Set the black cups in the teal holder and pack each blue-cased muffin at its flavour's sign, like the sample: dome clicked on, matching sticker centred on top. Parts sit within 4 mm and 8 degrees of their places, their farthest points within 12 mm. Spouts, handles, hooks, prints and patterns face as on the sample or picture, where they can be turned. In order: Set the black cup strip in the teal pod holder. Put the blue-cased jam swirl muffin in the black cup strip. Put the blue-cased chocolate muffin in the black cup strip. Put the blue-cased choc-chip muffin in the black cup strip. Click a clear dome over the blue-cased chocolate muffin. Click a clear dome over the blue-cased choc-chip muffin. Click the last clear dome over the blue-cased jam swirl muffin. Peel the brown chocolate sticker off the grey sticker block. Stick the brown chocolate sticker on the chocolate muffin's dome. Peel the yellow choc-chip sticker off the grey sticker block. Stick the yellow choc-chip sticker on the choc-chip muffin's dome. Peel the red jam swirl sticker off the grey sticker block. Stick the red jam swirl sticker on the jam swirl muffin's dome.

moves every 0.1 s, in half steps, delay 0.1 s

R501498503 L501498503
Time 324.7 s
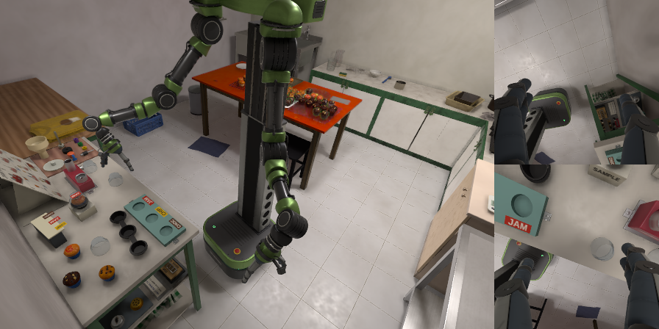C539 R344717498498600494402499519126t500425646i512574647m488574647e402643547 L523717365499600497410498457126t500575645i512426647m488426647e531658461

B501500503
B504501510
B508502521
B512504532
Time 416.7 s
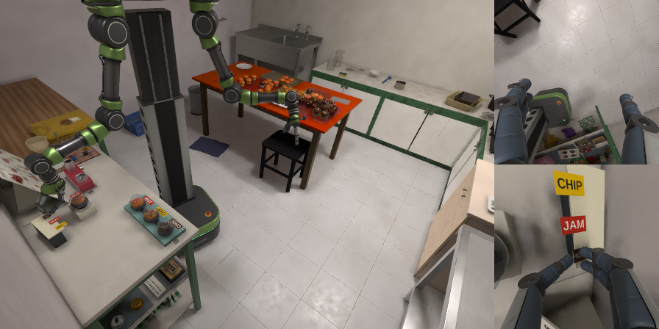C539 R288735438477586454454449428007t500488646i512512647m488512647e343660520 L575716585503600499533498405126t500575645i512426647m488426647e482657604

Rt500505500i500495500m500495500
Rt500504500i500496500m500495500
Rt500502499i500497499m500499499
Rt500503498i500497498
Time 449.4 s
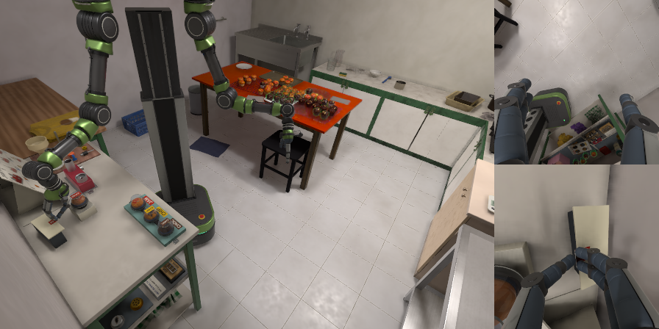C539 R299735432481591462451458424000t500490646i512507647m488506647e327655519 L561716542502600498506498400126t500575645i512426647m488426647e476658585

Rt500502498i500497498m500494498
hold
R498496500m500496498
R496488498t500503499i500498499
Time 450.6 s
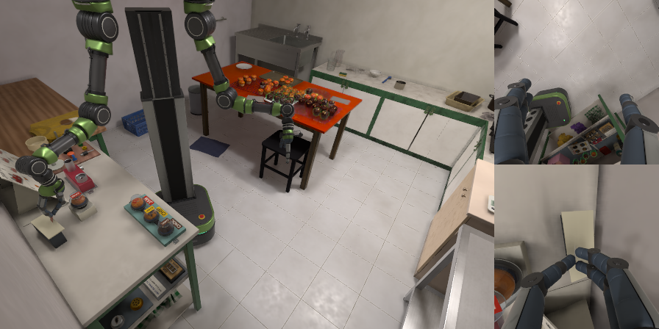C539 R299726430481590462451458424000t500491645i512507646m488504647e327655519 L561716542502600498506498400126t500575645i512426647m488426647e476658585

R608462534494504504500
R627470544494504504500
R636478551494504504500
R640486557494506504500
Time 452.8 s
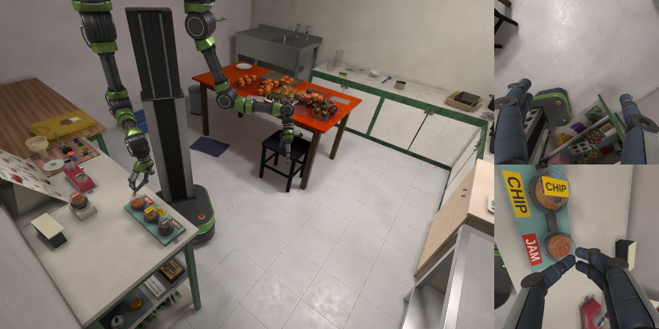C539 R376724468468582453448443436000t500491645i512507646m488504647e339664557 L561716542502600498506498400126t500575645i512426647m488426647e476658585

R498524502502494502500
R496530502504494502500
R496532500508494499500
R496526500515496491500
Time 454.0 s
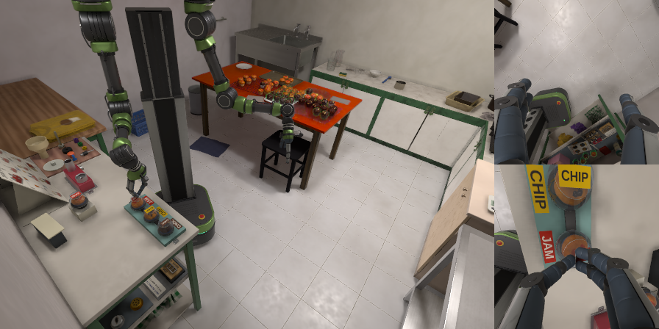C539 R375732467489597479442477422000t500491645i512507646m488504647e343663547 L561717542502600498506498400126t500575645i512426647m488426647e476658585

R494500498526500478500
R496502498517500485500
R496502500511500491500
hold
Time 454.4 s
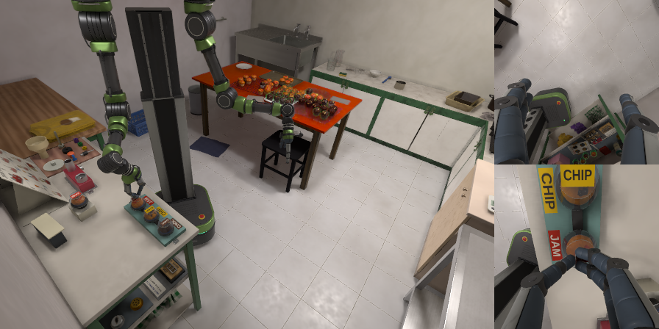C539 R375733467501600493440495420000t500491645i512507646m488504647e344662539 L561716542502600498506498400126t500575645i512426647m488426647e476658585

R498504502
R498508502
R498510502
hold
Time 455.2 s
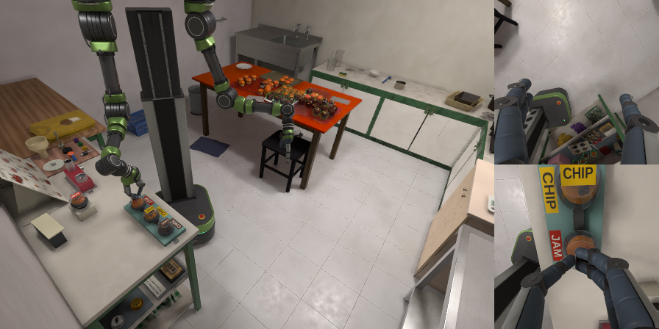C539 R375734467504600497440499420000t500491645i512506646m488504646e344662537 L561717542502600498506498400126t500575645i512426647m488426647e476657585

hold
hold
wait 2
R498500502
hold
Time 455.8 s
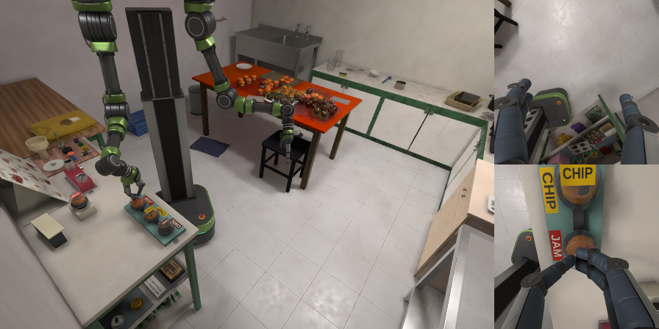C539 R375734467504600497440500420000t500491645i512506646m488504646e344662537 L561716542502600498506498400126t500575645i512426647m488426647e476658585

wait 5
Rt500502499i500499500m500499500
Rt500501500i500499500m500499500
Rt500499500i500501500m500501500
Rt500497500i500503500m500503500
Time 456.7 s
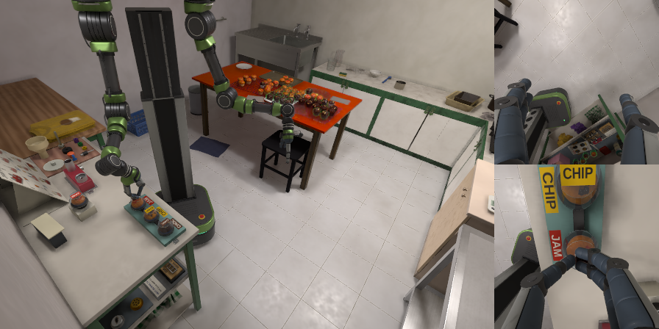C539 R375734467504600497440499420000t500490646i512507646m488504647e344662538 L561716542502600498506498400126t500575645i512426647m488426647e476658585

Rt500496500i500505500m500505500
Rt500492500i500508500m500511500
Rt500484500i500514500m500520500
Rt500483499m500521499
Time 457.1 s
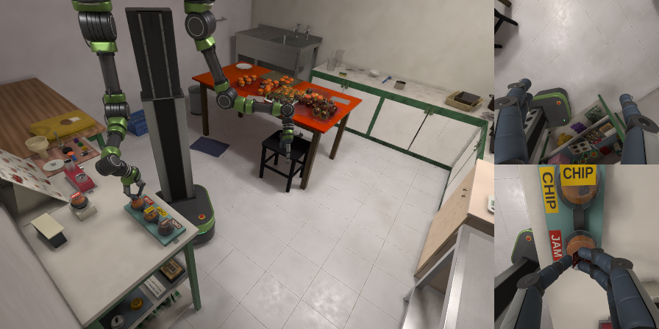C539 R375734467504600497440500420009t500485646i512512646m488510646e344662538 L561717542502600498506498400126t500575645i512426647m488426647e476658585

Rt500485499m500518500
Rt500496499m500505500
Rt500504501m500498501
Rt500506501m500495501
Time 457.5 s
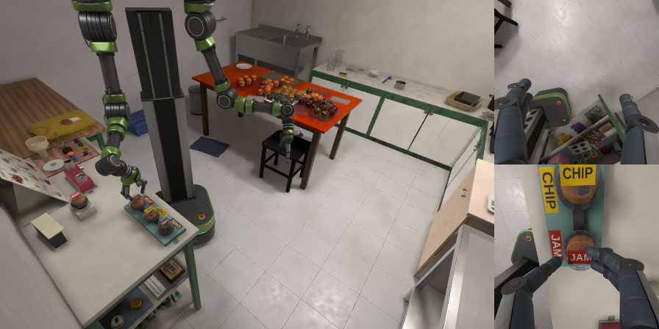C539 R375734467504600497440500420038t500470645i512522646m488528646e344662538 L561716542502600498506498400126t500575645i512426647m488426647e476658585

hold
Rt500502500m500497500
hold
Rm500498500
R498498502t500497500i500504500m500502500
R498484502498500498500t500488500i500513500m500513500
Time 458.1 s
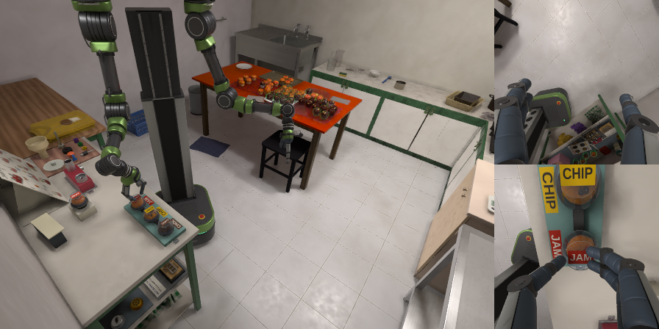C539 R375734467504600497440499420030t500475646i512523646m488523647e344662538 L561716542502600498506498400126t500575645i512426647m488426647e476658585

R500468502496502496500t500481500i500520501m500522500
R502436506491508489500i500517500m500518500
R507408515485514483500
R520390532480520478500m500503500
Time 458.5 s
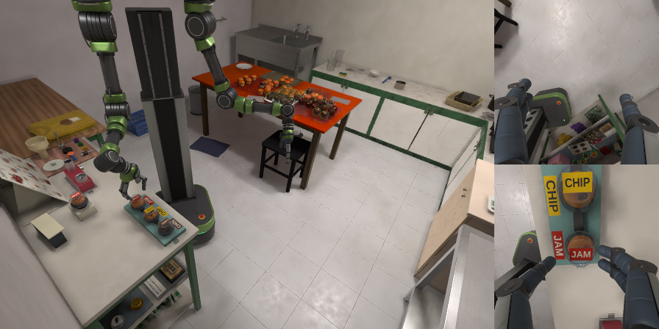C539 R375728467506600494439499421066t500458646i512540647m488541647e343662540 L561717542502600498506498400126t500575645i512426647m488426647e476658585

R536386549476524474500
R551404570474524474500
R560428585474524474500
R556456583478520478500
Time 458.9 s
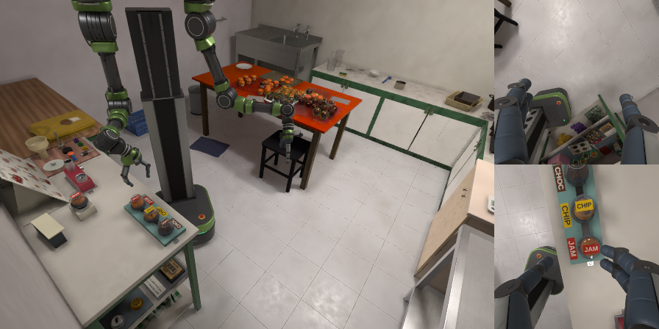C539 R380713473516597482430498428070t500456646i512543646m488543647e340664554 L561716542502600498506498400126t500575645i512426647m488426647e476658585

R545476568483514483500
R527488544489508489500
hold
hold
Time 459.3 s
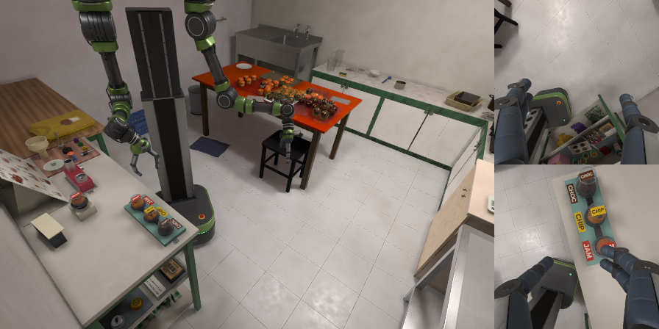C539 R389707484523592469424498435070t500456646i512543646m488543647e335663571 L561716542502600498506498400126t500575645i512426647m488426647e476657585

hold
hold
hold
hold
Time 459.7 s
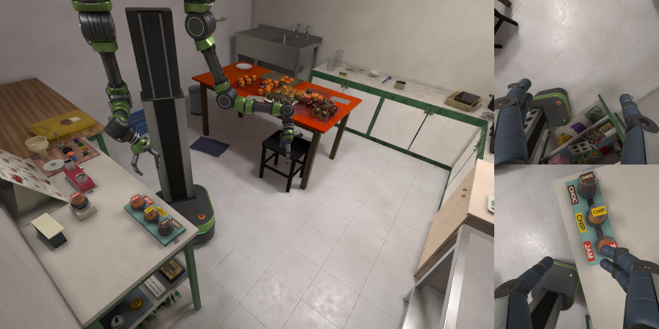C539 R389707484524592469424498436070t500456646i512543646m488543647e334662572 L561717542502600498506498400126t500575645i512426647m488426647e476657585

hold
hold
hold
hold
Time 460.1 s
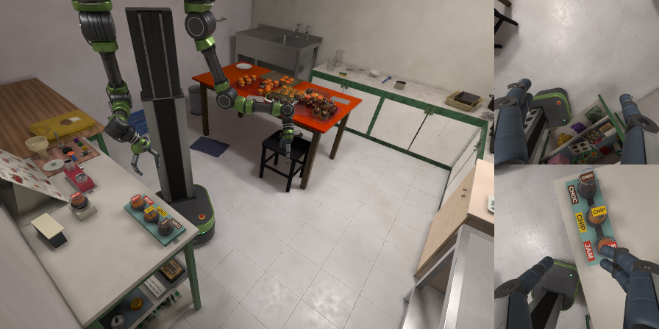C539 R389707485524592469424498435070t500456646i512543646m488543647e334662572 L561716542502600498506498400126t500575645i512426647m488426647e476657585

hold
hold
hold
hold
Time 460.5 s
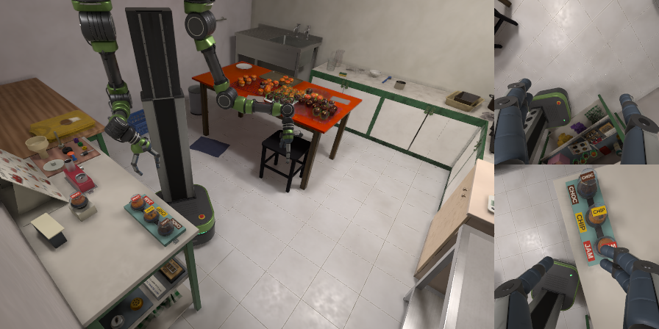C539 R389707485524592469424498435070t500456646i512543646m488543647e334662572 L561717542502600498506498400126t500575645i512426647m488426647e476657585

done
